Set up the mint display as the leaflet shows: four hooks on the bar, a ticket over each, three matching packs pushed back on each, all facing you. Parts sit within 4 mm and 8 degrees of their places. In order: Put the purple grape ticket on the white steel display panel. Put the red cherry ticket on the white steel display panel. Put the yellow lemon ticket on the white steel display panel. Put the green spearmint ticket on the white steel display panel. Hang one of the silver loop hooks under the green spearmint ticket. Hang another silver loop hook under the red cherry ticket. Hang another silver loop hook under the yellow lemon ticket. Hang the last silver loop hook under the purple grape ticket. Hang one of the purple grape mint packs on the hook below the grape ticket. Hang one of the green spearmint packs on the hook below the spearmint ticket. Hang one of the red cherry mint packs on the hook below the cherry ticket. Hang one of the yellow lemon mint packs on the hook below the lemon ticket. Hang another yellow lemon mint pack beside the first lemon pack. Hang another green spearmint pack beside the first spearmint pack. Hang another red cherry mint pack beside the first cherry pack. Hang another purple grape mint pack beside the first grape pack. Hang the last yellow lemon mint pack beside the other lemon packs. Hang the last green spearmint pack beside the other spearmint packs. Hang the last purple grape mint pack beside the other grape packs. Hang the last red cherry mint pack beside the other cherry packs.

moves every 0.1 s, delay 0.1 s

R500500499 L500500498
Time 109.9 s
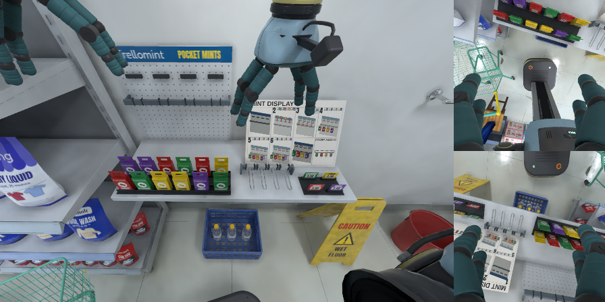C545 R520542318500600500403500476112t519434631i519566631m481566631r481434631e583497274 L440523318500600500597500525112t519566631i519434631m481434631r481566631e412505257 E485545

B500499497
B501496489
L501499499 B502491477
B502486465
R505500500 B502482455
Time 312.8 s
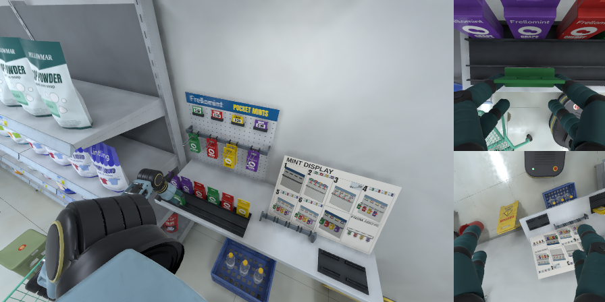C540 R586543255500600500430500571112t519434631i519566631m481566631r481434631e581499180 L437671367513595528590500457051t519533631i519466631m481471631r481528631e415607277 E545540

Lt500487497i500522495m500516495r500484495
L500494499t500492499i500515497m500501500r500499500
L500485499t500495499i500511498m500490503r500510503
L500472499t500497500i500507499m500487504r500513504
L500459499t500498500i500505499m500488502r500512502
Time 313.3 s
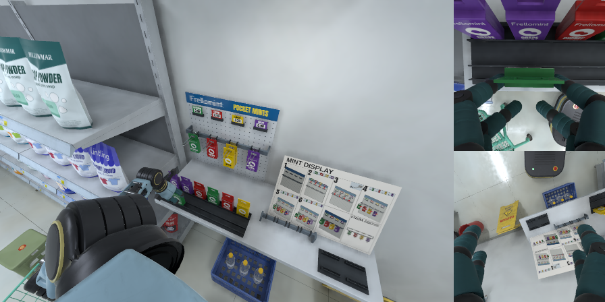C540 R586543255500600500430500571112t519434631i519566631m481566631r481434631e581499179 L437667367513595528590500457051t519534630i519466631m481479629r481521629e414607277 E545540

L500449499t500498501i500503500m500491502r500509502e488488502
L500442499t500499500i500502500m500493501r500507501e487486504
L501438500
L501436502501500499500t500496500i500505500m500500499r500499500
L503445512505500498500t500494499i500509499m500505499r500495499
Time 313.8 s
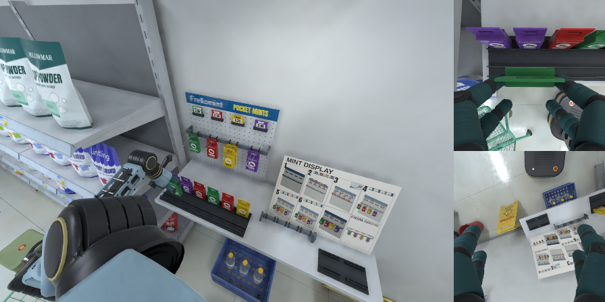C540 R586543255500600500430500571112t519434631i519566631m481566631r481434631e581499180 L438644367513595529590500457053t519535631i519465631m481469631r481530631e410602279 E545540

L507461529510500495500t500492499i500512498m500508499r500492499
L510478544514500493500t500493499i500511498m500506499r500494499
L510489555514500493500t500492499i500512498m500505499r500496499
L509495558509500496500t500494499i500509499m500500501r500501500e508495541
L508497558500500500500t500495500i500507499m500497501r500503501
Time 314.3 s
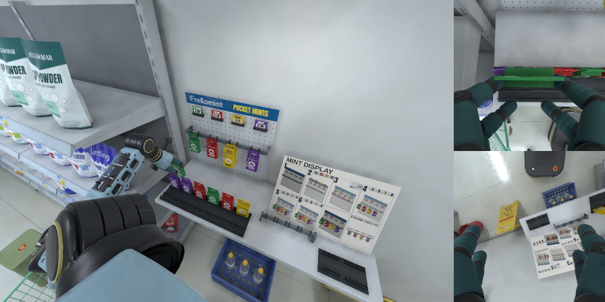C540 R586543255500600500430500571112t519434631i519566631m481566631r481434631e581499179 L441634385521588542590499457051t519533631i519466631m481477629r481523629e412602290 E545540

L505497551492500504500t500496500i500506499m500495501r500505501
L502497541487500507500t500497500i500505500m500495501
L498496527487500507500i500504500r500504501
L497495513t500497500m500497501
L497496504497499503500t500498500m500498500
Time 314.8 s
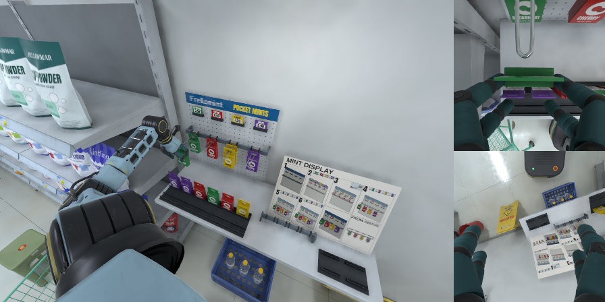C540 R586544255500600500430500571112t519434631i519566631m481566631r481434631e581499178 L442633401514595528590499457053t519534631i519465631m481471631r481528631e415591311 E545540

Lt500497500r500501500
hold
Lt500496499i500507499m500502499r500499499
Li500508499r500498499
L503499503
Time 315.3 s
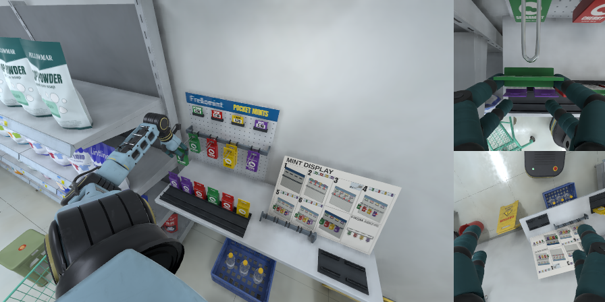C540 R586543255500600500430500571112t519434631i519566631m481566631r481434631e581499179 L442633402513595528591500457052t519533631i519465631m481471630r481528630e416590313 E545540

L505499508t500496500
L509499515m500501500r500499500
L511500520t500495500
L512500524
L512499525
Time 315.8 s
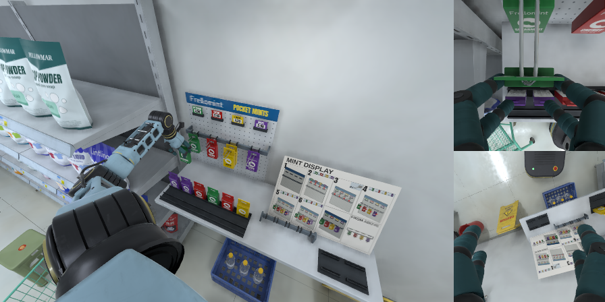C540 R586543255500600500430500571112t519434631i519566631m481566631r481434631e581499179 L446634408513595527590500457052t519533631i519465631m481472630r481527630e420587319 E545540

L511498525t500497499i500506499m500499500r500501500
L511497524i500505500m500498501r500502501
L509497520
L507497514t500497500i500505499
L504499507t500496500i500508499m500501500r500499500
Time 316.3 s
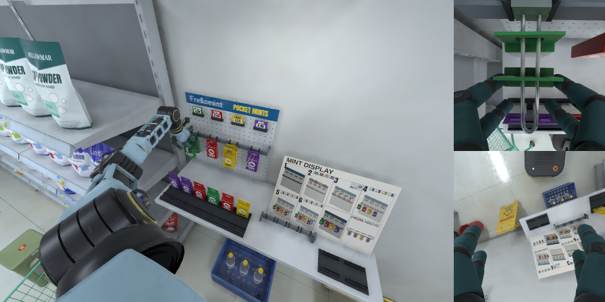C540 R586543255500600500430500571112t519434631i519566631m481566631r481434631e581499179 L450633418513595527591500458052t519534631i519465631m481470631r481529631e428584327 E545540

L502502502m500502500r500498500
Lr500498499
Li500507499
Li500506500r500500499
Lt500497500m500499500r500502501
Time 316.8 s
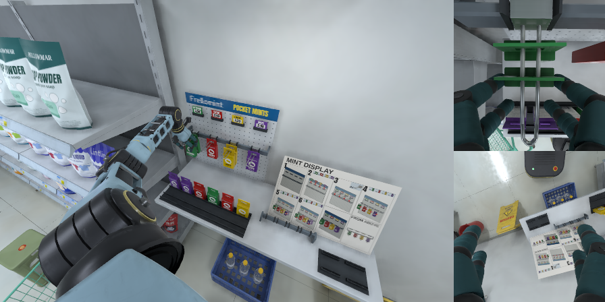C540 R586543255500600500430500571112t519434631i519566631m481566631r481434631e581499179 L450634419513595528591500457052t519534631i519466631m481472631r481527630e429584328 E545540

Li500505500m500498500
Li500504499r500502501
hold
Li500505499
L500498497i500506499m500501499r500499499
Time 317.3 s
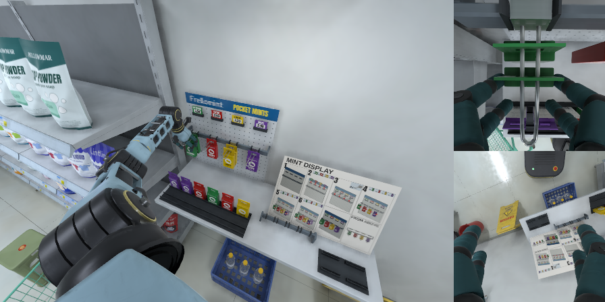C540 R586543255500600500430500571112t519434631i519566631m481566631r481434631e581499179 L450634419513595528591500457052t519534631i519465631m481471631r481529631e429584328 E545540

Lt500496499
Lm500501500
Li500507499
Lt500496500m500501500r500499500
hold
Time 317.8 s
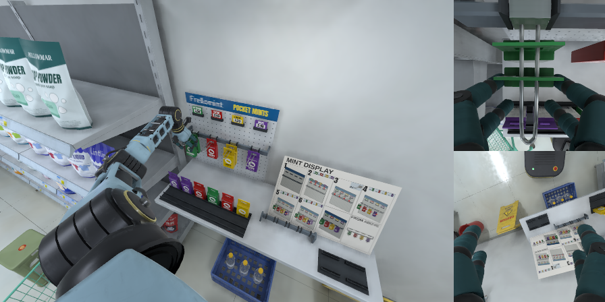C540 R586543255500600500430500571112t519434631i519566631m481566631r481434631e581499179 L450634419513595528591500457052t519533631i519465631m481472631r481528630e429584328 E545540

hold
Lt500498500i500503500
Lt500500499i500499500m500499500r500501500
Lt500502499i500498500m500497500r500503500
Lt500504500i500496500m500495500r500505500
Lt500506500i500494500m500490500r500510500
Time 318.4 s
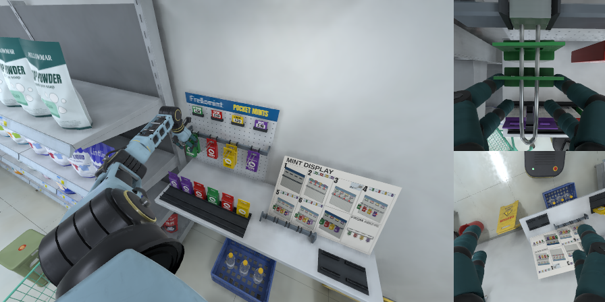C540 R586543255500600500430500571112t519434631i519566631m481566631r481434631e581499179 L450634419513595528591500457055t519535631i519464631m481471630r481528630e429584328 E545540

Lt500504501i500496500m500491501
Lt500501500i500499500r500507501
Li500501500
hold
Lr500501500
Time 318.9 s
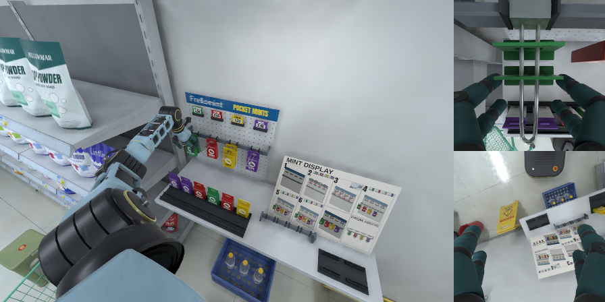C540 R586543255500600500430500571112t519434631i519566631m481566631r481434631e581499179 L450634419513595528591500457062t519539631i519460631m481462631r481538631e429584328 E545540

L497498493
L493497484
L488497472
L483498459
L482502448501501499500
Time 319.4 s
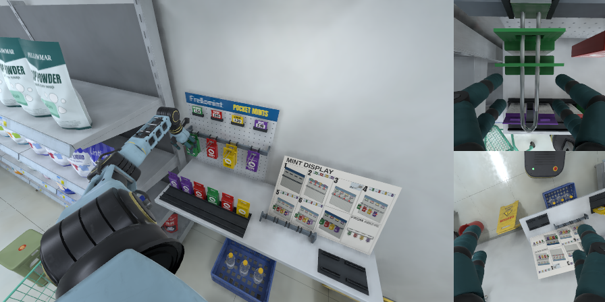C540 R586544255500600500430500571112t519434631i519566631m481566631r481434631e581499179 L448634413513595528591500458062t519539631i519461631m481462631r481539631e421585321 E545540

L483506441504501497500
L489513439508500496500
L499520440513500494500
L511526443513499494500e492533426
L521530447510499495500
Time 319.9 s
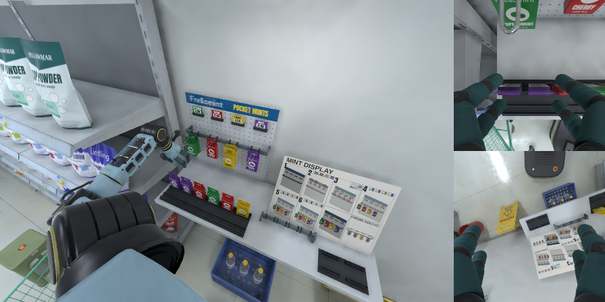C540 R586543255500600500430500571112t519434631i519566631m481566631r481434631e581499179 L444639391518590539590500457062t519539631i519461631m481462631r481539631e411600294 E545540

L528532453503500498500
L534534460494500502500
L535532468488500505500
L533527478485500506500
L524518486487500506500
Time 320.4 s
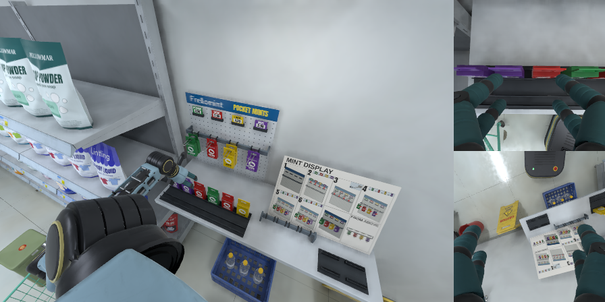C540 R586543255500600500430500571112t519434631i519566631m481566631r481434631e581499180 L457652374517591537591500457062t519539631i519461631m481462631r481539631e414605286 E545540

L513509493
hold
hold
hold
hold
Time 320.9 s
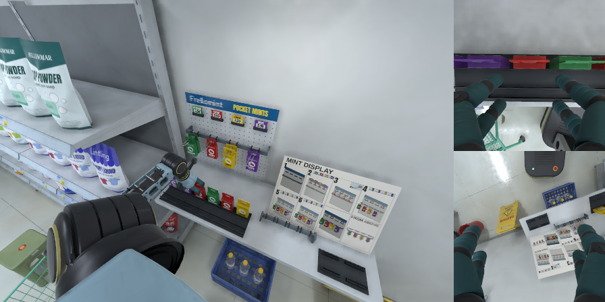C540 R586543255500600500430500571112t519434631i519566631m481566631r481434631e581499179 L461656371513595529590500457062t519539631i519461631m481462631r481539631e415605289 E545540

hold
hold
hold
L500500499
hold
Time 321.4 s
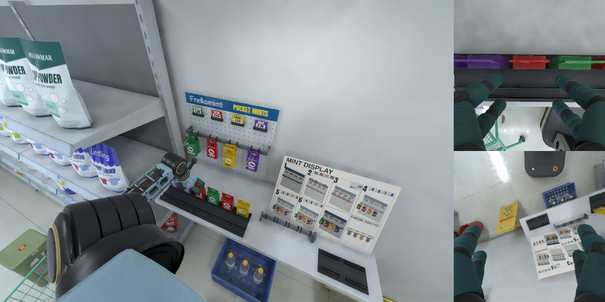C540 R586544255500600500430500571112t519434631i519566631m481566631r481434631e581499179 L461656371513595528590500457062t519539631i519461631m481462631r481539631e415605289 E545540

hold
L500499499
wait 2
L501508502
L503517505
L504525508e507503509
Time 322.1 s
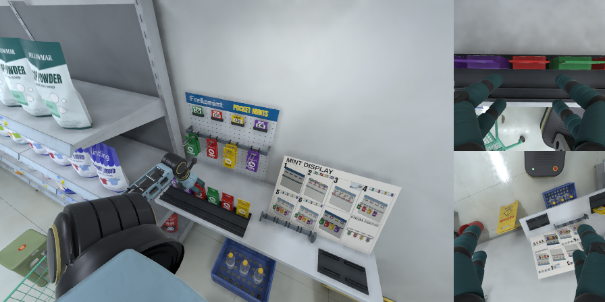C540 R586543255500600500430500571112t519434631i519566631m481566631r481434631e581499179 L461658372513595528590500457062t519539631i519461631m481462631r481539631e416606290 E545540

L504528508500500500500
L504529508
L503527507
L502518504
hold
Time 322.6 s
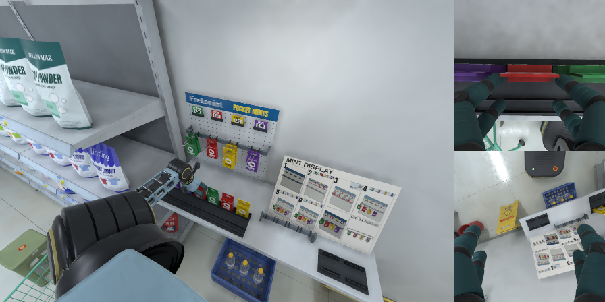C540 R586544255500600500430500571112t519434631i519566631m481566631r481434631e581499179 L463669375513595528590500457062t519539631i519461631m481462631r481539631e420608293 E545540

hold
hold
Lt500495500i500505500m500505500r500495500
hold
Lt500495500i500505500r500495500
